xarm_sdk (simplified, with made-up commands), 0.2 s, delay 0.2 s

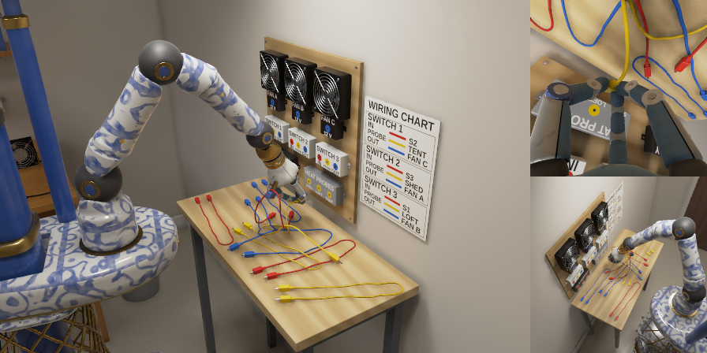R 583 34 99, 43 12 -89, -31 95 -2, 5, tips 0 -22 145, 4 1 146, -5 1 147. Base. Camera 179 -1123 771, 23 87 -44, 96 -28 -4
arm.set_servo_cartesian([583.1, 33.6, 99.1, -178.7, 26.8, -161.1])
arm.set_gripper_position(31)
arm.move_thumb(0.0, -22.1, 144.7)
arm.move_index(4.2, 0.5, 146.2)
arm.move_middle(-5.4, 1.1, 146.6)
base.move(0.0, 0.0, 0.0)

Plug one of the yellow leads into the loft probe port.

arm.set_servo_cartesian([593.0, 38.0, 99.1, -178.8, 26.9, -160.8])
arm.set_gripper_position(143)
arm.move_thumb(0.0, -1.9, 134.6)
arm.move_index(-24.9, -14.4, 120.1)
arm.move_middle(24.6, -13.9, 120.6)
base.move(-0.2, -0.1, 0.0)
